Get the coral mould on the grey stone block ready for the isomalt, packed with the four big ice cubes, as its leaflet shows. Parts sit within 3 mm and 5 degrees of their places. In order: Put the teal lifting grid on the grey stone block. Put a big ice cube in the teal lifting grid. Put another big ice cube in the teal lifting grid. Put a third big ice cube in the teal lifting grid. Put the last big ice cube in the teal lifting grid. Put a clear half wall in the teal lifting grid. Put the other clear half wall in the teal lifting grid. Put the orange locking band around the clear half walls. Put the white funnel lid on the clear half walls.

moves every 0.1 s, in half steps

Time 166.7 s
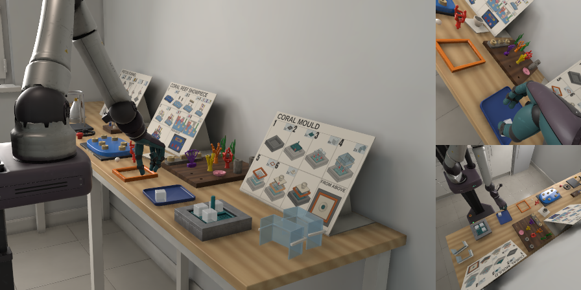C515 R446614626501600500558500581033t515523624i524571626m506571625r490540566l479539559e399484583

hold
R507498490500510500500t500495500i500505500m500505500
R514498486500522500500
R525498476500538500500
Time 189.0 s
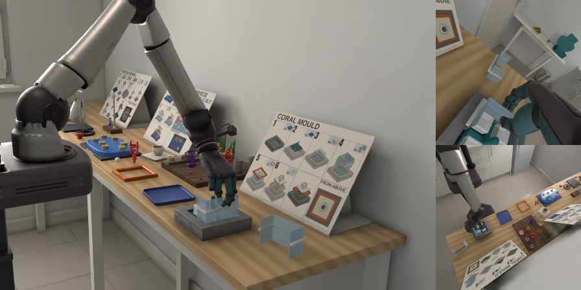C515 R506616567501600498557498418016t515532624i523563626m506563625r490541558l478540553e448489569

Rr500499504l500499503
R499488497l500499505
R499466497i501499500r500500502l501499504
R506448492500490500500r500500502l501500504
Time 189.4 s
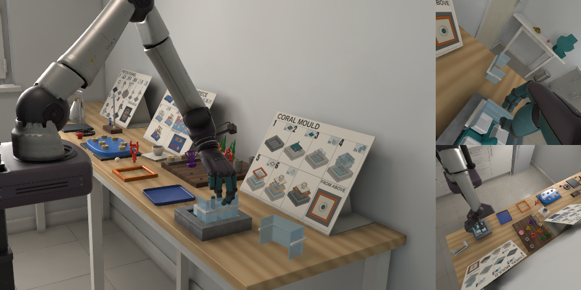C515 R506614567501600498557498418016t515531624i524562625m506563625r490541562l479539558e447488569

R520440484500472500500r500500502
R536448474500454500500r500500502
R555458464502440501500r500500502e492468447
R566468458502432501500r500500502e502476446
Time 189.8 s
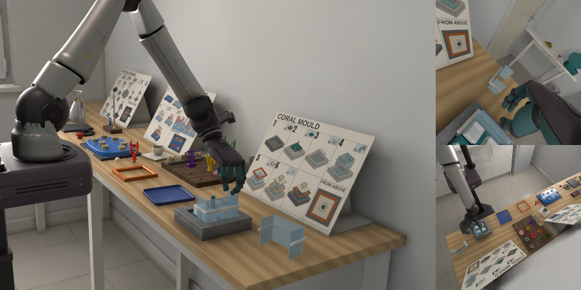C515 R513606564501600499575499434016t515531624i524562625m507563625r490541565l479539560e444482562

R573476455502426501500e511482447
R574482453501424498500e515490455
R574486453501424498500
R574488450501426498500
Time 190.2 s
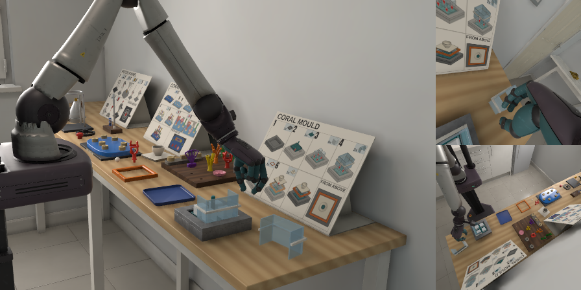C515 R525603557501600499595499469016t515531624i524562625m507563625r490541566l479539560e446479554

R575490451502426501500
R575492451502426501500e541522482
R576492450502424501500e548530481
R577494452500424500500
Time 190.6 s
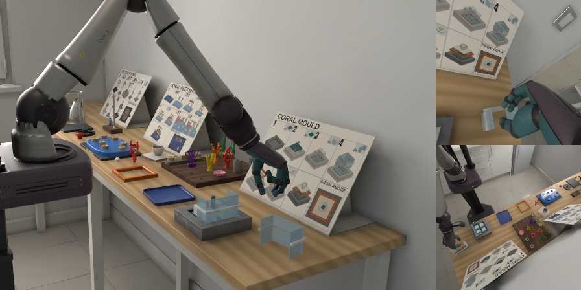C515 R537602550500600500600500509016t515531624i524562625m507563625r490541566l479539560e452482550

R577500452500424500500
R570508455500430500500
R561518459500436500500
R545524468500446500500
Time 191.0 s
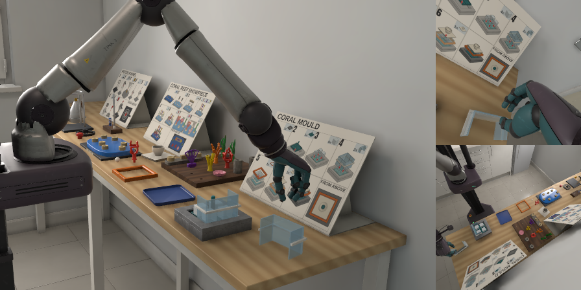C515 R548604543500600499589500546016t515531624i524562625m507563625r490541566l479539560e463489545

R530528479503458499500
R515522488503472499500
R506514494
hold
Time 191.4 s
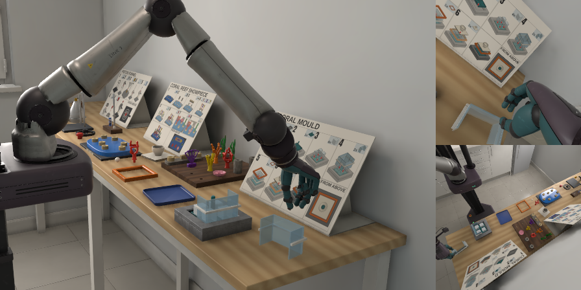C515 R551607541500600500580500560016t515531624i524562625m507563625r490541566l479539560e469495540

R500502500500498500500
hold
R498498499
hold
hold
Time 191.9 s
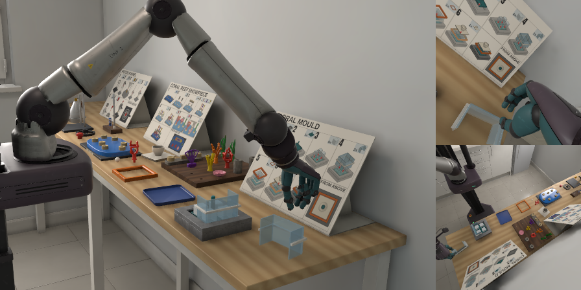C515 R552607541500600500580500560016t515531624i524562625m507563625r490541566l479539560e470496540

hold
R497498501
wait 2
R492508509t500497500i500503500m500503500
R486522517
R482542524m500502500
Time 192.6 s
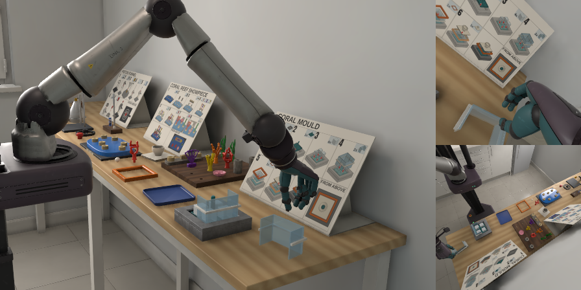C515 R550609543500600500580500560021t515529624i524564625m507565625r490541566l479539560e470496541

R480558523498498499500
R483564518
R489560509
R495544504
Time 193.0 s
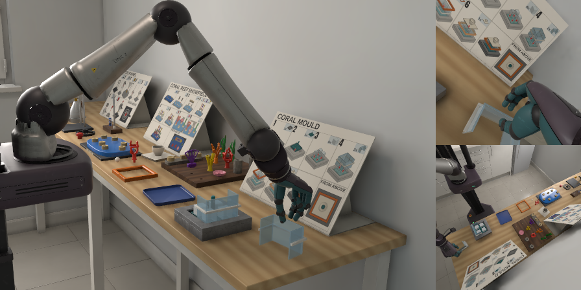C515 R548619546500600499580500561022t515528624i524565625m507565625r490541566l479539560e472499541

R497530501e515518488
R498516499
hold
hold
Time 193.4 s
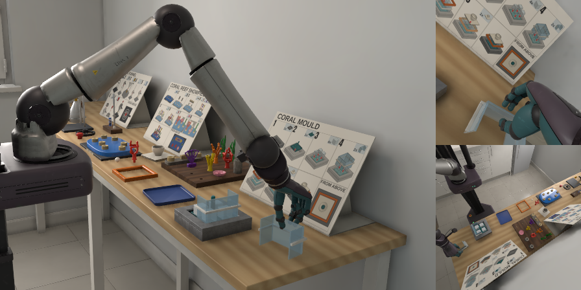C515 R548622546500600500580500561022t515528624i524565625m507565625r490541566l479539560e474502539

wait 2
Rt500506500i500495500m500495500
hold
Ri500495500m500494500
Rt500505500i500495500m500494500
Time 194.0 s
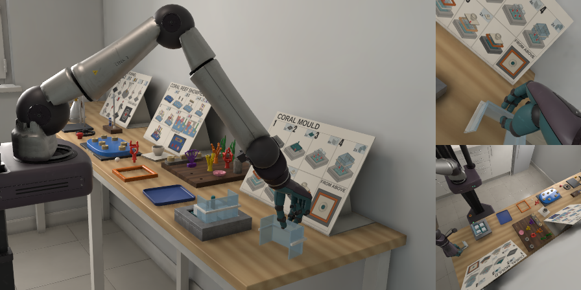C515 R548622546500600500580500561012t515534624i524560625m507560626r490541566l479539560e474502539

Rt500504500i500495500m500494500
Rt500504500i500494500m500494500
Rt500504500i499494500m500494500
Rt500505500i499494500m500499500
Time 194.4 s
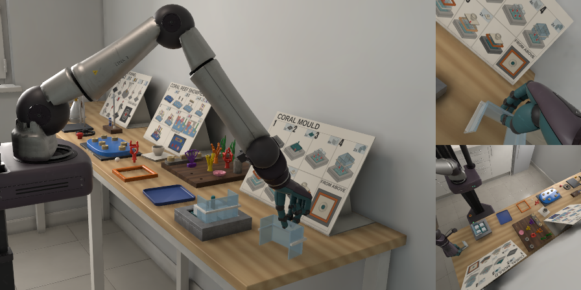C515 R548622546500600500580500561002t515537625i524554626m507555626r490541566l479539560e474502539

Rt501506498i499498499m499497498l500500499
Rt501512495i499496497m499494496r500500497l500500497
R497500501t502517493i498493496m499491495
Rr500500497l501500497
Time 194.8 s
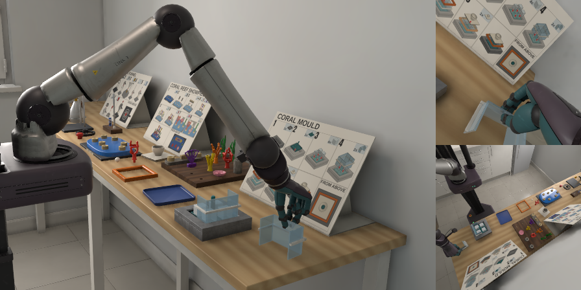C515 R548622546500600500580500561000t515539624i524553626m506554625r490541563l479539557e474502539

R497486501t502517494i498491496m499490496r500500497l501501498
R498464499l501501498
R491434499500494500500r500500497l500500498
R476406501500484500500r500500497l500500498
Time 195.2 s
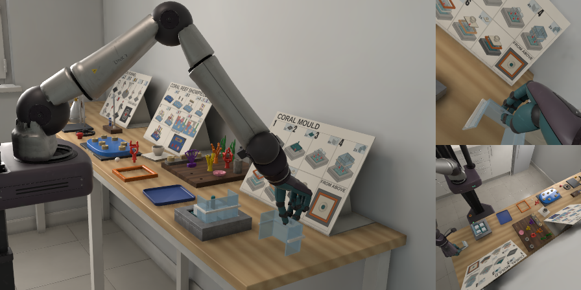C515 R548618546500600500579500561000t515539624i524553625m506553626r490541561l479540555e473499540

R453390505500466500500
R430384509500448500500r500501497l500501498
R412390521500434500500
R399402541502426501500
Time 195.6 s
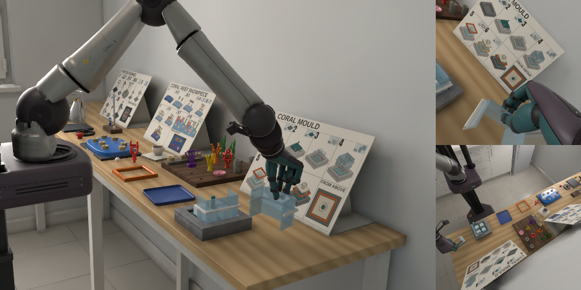C515 R540601547501600499563500577000t515539624i524553625m506553626r490541557l479541552e463488539

R393416564501424503500r499501499l500501499
R393430583501422503500e441454506
R394442595501422503500
R394450603501422503500t501517493r500501499
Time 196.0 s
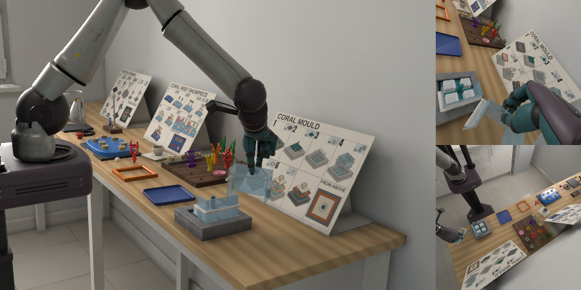C515 R523589558501600500527500596000t515539624i524553625m506553626r490542557l478542552e453480540

R395456605502422501500
R397458609500422500500
R397468609500422500500
R396482611499422502500
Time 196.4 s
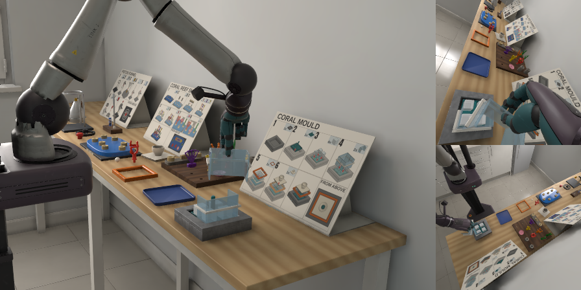C515 R507582575501600500485500599000t515539624i524553625m506553626r490543556l478542551e446476543

R401516603501434503500
R414558590501452503500
R434592567502472501500e534530532
R458608542e549540528
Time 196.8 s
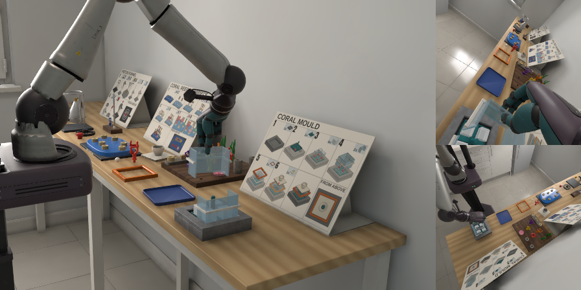C515 R492588590500600500456500590000t515539624i524553625m506553626r490543556l478542551e446477549

R477602521e553542521
R489586505500498500500e548540518
R494560501
R497534498
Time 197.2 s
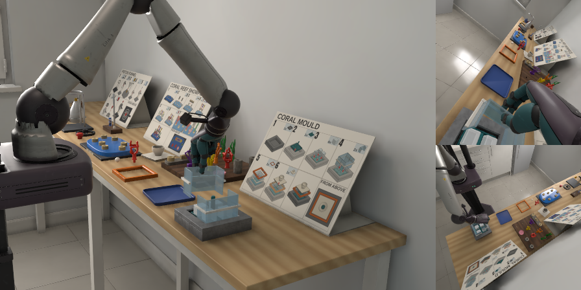C515 R490603592500600500454500589000t515539624i524553625m506553626r490543556l478542551e453483552

hold
hold
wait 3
R501498498
hold
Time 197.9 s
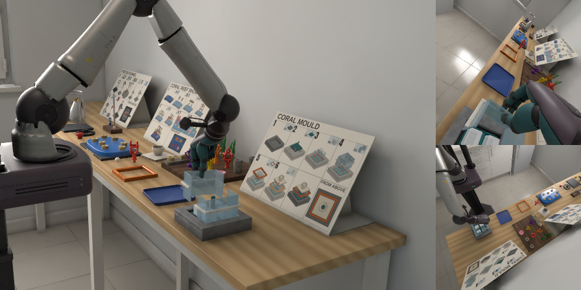C515 R490605592500600500454500589000t515539624i524553625m506553626r490543556l478542551e454484553

hold
hold
R503514488504492498500
R508528477508484496500
R510536473509482494500t500517494m500491495
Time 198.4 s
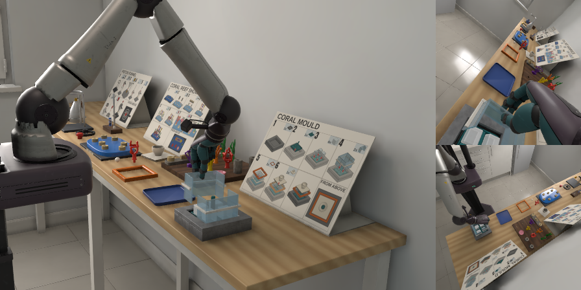C515 R490607591501600501451499587000t515539624i524553625m506553626r490543556l478542551e456486552

R509534475508484496500
R504522483
hold
R498502496501498498500
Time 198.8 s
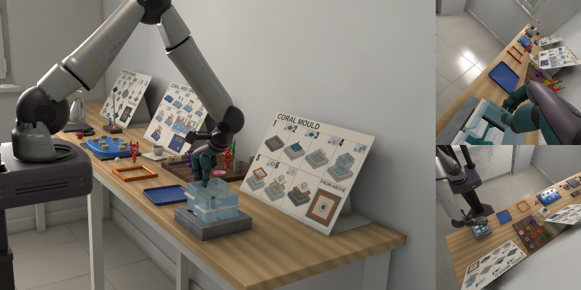C515 R492611588502600505445497583000t515539624i524553625m506553626r490543556l478542551e460489551

R498500499
hold
hold
R499500497498500499500
R502502494497502498500
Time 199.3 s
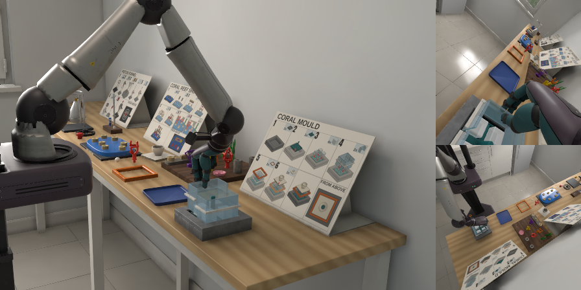C515 R492612588503600505445498583000t515539624i524553625m506553626r490543556l478542551e460489551

R502504494
R502508494497502498500
R501510496
R499512497
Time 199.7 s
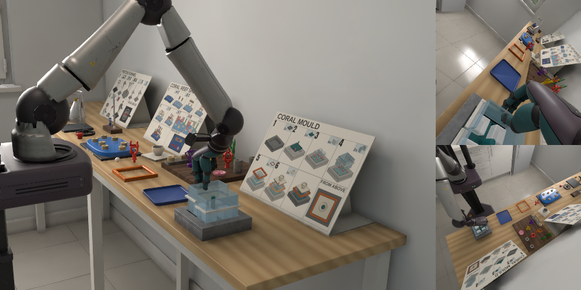C515 R492613588504600503445500584000t515539624i524553625m506553626r490543556l478542551e460489552

R499512497
R498512499
R498510499
R498510499
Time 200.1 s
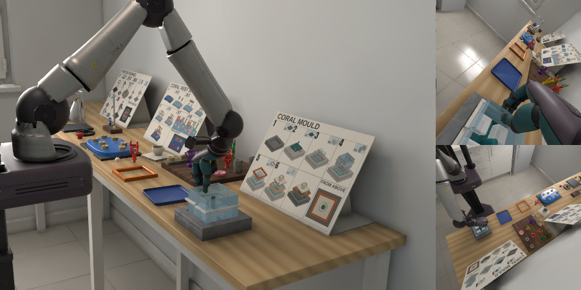C515 R492615588504600503445500584000t515539624i524553625m506553626r490543556l478542551e461490552

R498508499
R499506497
hold
hold
R498498499
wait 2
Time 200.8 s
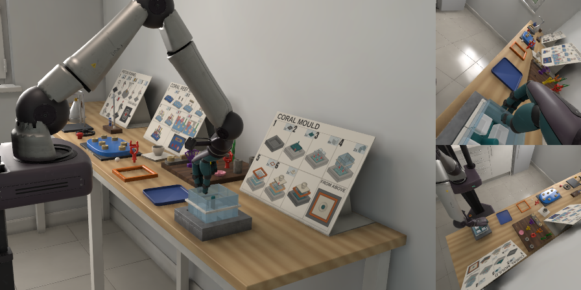C515 R492616588504600503445500584000t515539624i524553625m506553626r490543556l478542551e462491552

hold
Rt500515494i498493497m499493496
Rt500506498i499497499m500497499
Rt500499500i500501500m500501500
Rt500497500i500503500m500503500
Rt500495500i500505500m500505500
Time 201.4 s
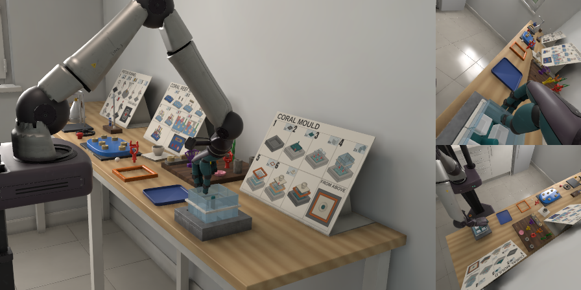C515 R492616588504600503445500584003t515537624i524555625m506555626r490543556l478542551e461491552

Rt500492500i501509500m500510500r500500503l500499501
Rt500494500i500507500m500507500r500499504l501497503
Rt500497500i500504500r500498507l501498505
Rl500499503
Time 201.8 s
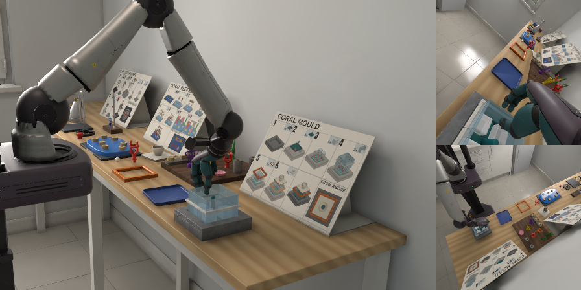C515 R492616588504600503445500584017t515530624i524562625m506563626r490541561l479539555e461491552

R499482497t500501500r500500504l500500502
R497462501r500500502l500500502
R482448524r500500502
R458446556
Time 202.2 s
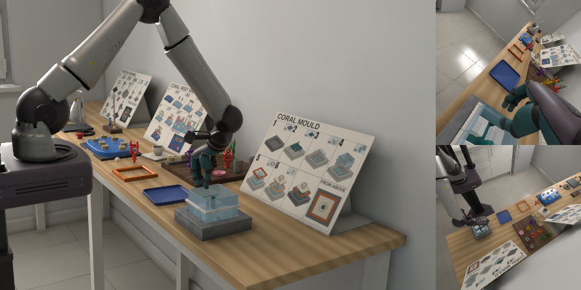C515 R492612588504600503445500584016t515531624i524562625m506563626r490541564l478539557e459488552

R434462593501502503500r500500502l501500502
R418482621
R407500633e465496549
R404508638501500503500l500500501e469504554
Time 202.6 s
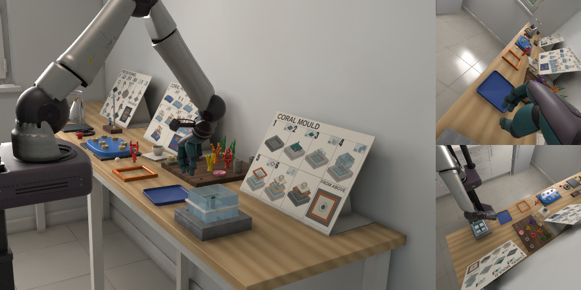C515 R478608608503600503446499584016t515531624i524562625m506563626r490541566l479539559e451485558

R402512637e473510556
R402514637501500503500r500499500e471516562
R401514639e470520567
R403514640501502503500e468524570
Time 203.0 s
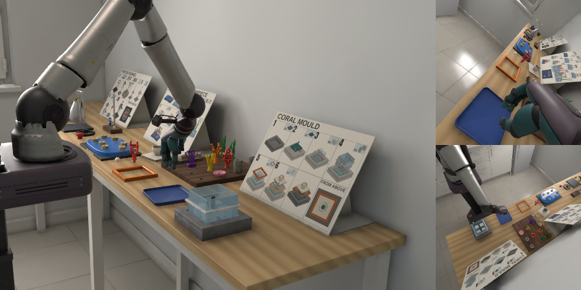C515 R463610630502600502446499584016t515531624i524562625m506563626r490540566l479539560e447487568

R403514640e467528572
R404514638e463534574
R402514637e459538576
R402514637502500501500e454542577
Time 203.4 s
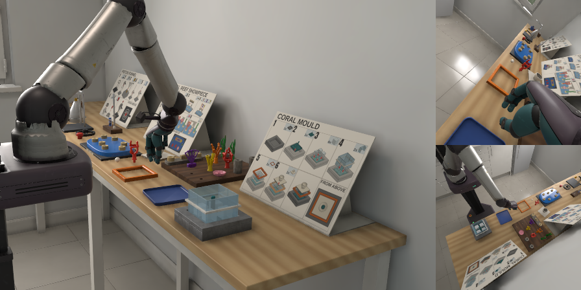C515 R447613652501600502446499584016t515531624i524562625m506563626r490540566l479539560e440491579

R402514637501502503500e448548578
R404514638e443554580
R411514628
R421512613502500501500
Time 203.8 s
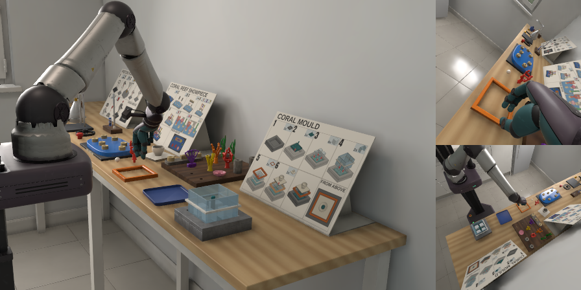C515 R432615673499600501447498585016t515531624i524562625m506563626r490540566l479539560e431499591

R433508590
R450506568
R467502543
hold
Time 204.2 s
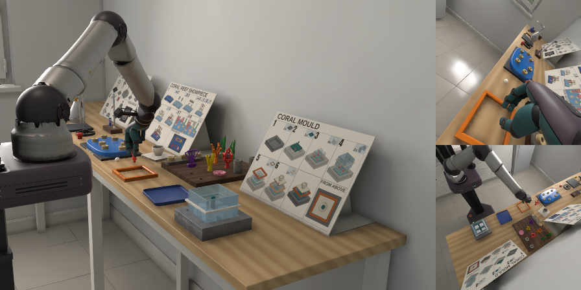C515 R424617683499600502447498585016t515531624i524562625m506563626r490540566l479539560e424506599

hold
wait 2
Rt500499500i500502500
Rt500487502i501517501m500508501r500500503
R499498497t498464500i500541496m500527500r499506523l501498509
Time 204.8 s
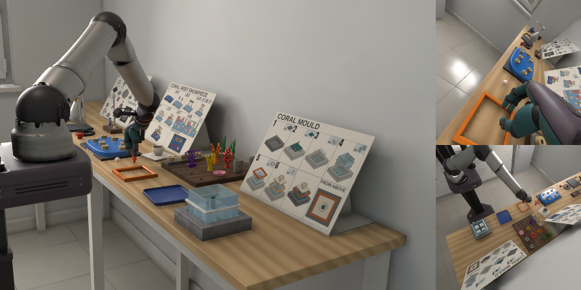C515 R424617685499600502447498585021t515529625i524566626m506564626r490540567l479539560e423506599

Rt498447491i500555487m499549493r496536546l498514536
Rt499448484i498547484m498557483r494572542l493552543
Rt499465483i496527487r497583516l489581519
Rt502482487i497514491r500555496l490572492
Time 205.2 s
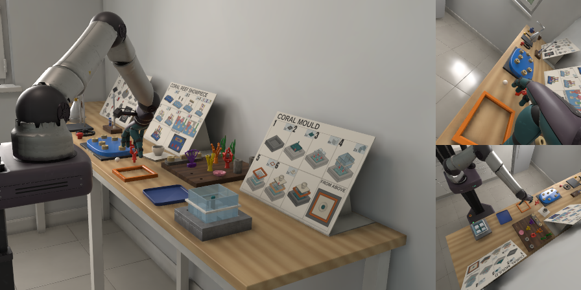C515 R424617685499600502447498585096t513471613i523623612m505623614r485603616l473584606e424506599

Rm499507494r503526489l496540479
Rr502510494l501512489
R499506497t501502501i500498501m500499501r501503499
R499522497
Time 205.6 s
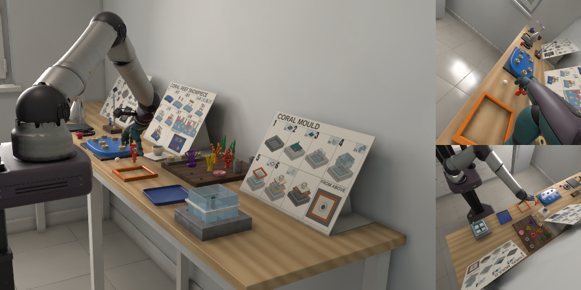C515 R424617685499600502447498585096t515464607i521629608m504629608r487630605l470623586e424506599

R502546497t500502502
R502572497500498500500m500499501
R502586497e532564521
R502586497e532566521
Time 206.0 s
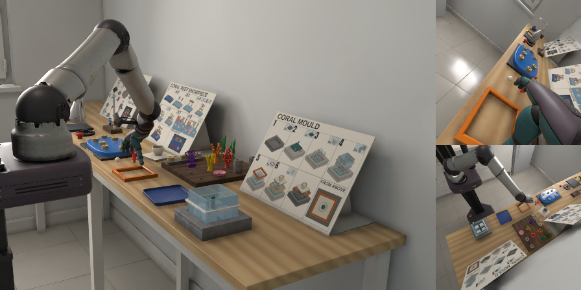C515 R424626685499600502446498584096t515466609i521627609m504627611r487628607l470623586e426513602

R501572496502500501500e526556515
R499550497e516542513
R499532497
R499516497
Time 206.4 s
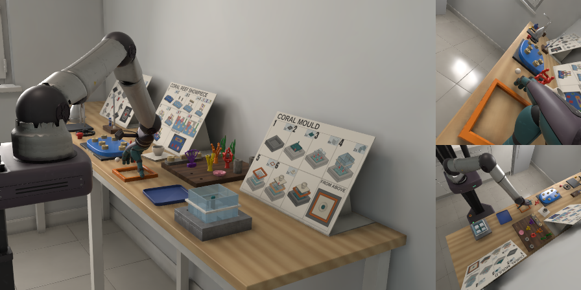C515 R424636685498600502446497584096t515466609i521627609m504627611r487628607l470623586e429520604

hold
hold
hold
Rt500501502i500498502m500497503r500496503l501497504
Rt500508507i500490508m500488509r500488509l502489511
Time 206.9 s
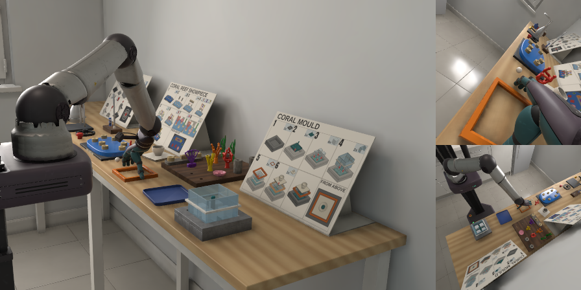C515 R424637684498600502446497584096t515466609i521627609m504627611r487628607l470623586e430521604

Rt500512508i500490508m500488509r500488509
Rt500511507i500489509m500488509r500488508l501489509
Rt500500501i500490507m500498502r500495503l500495504
Rt500498498i500500499m500500499r500499500l500499501
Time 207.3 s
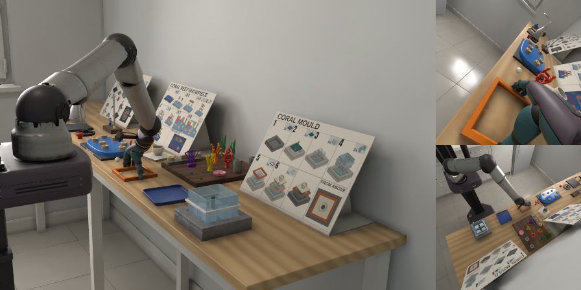C515 R424637685498600502446497584096t515474615i521618618m504617620r487617616l472610598e430521604

Rt500503500i500499498m500499498r500499500
Rt500509503i500500498m500498499r500499501
Ri500499500r500499500
Rt499509504i500493504m500493503r500498501l500497502
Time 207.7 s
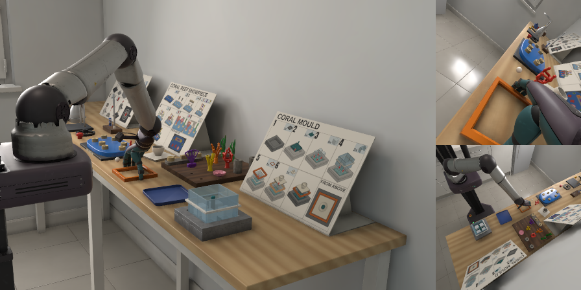C515 R424637684498600502446497584096t516477616i521618616m504617618r487617616l472611598e430521604

Rt498507503i500491505m500491504r501495502l500496503
Rr501496502l500497502
Rt497505502r501496502
Rt497506502i500492503m500492502r500496502
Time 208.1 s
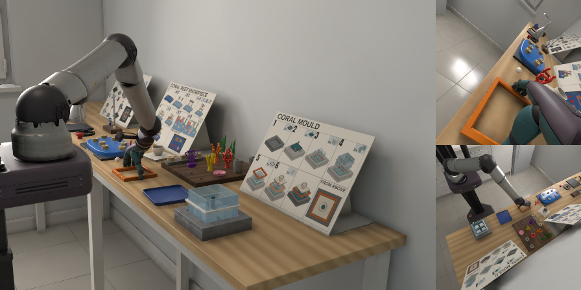C515 R424637685498600503446497584096t516478617i521617618m504616620r487616616l472606601e430521604

hold
R499492497r500495502
R499470497
R504442491
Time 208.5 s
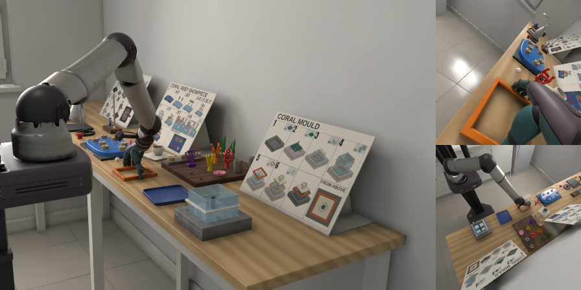C515 R424635685498600502446497584096t516478617i521617617m504616620r487616617l472605602e430520604

R513410477
R528396454t496505501i500493503r501494502
R551398426e518406440
R569414399e535412429
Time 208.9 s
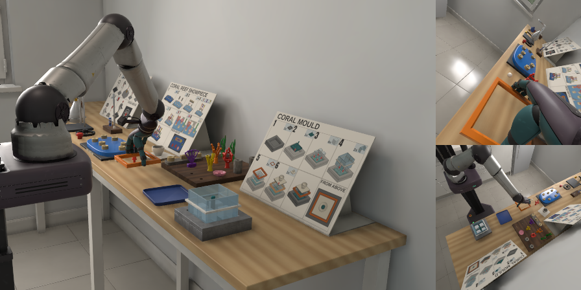C515 R429620678499600503446497584096t516478617i521617617m504616620r487616617l472605601e429507598

R581434381e546422423
R588450371e547432421
R588460366e546442423
R588468364t495504501m501492502e542450425
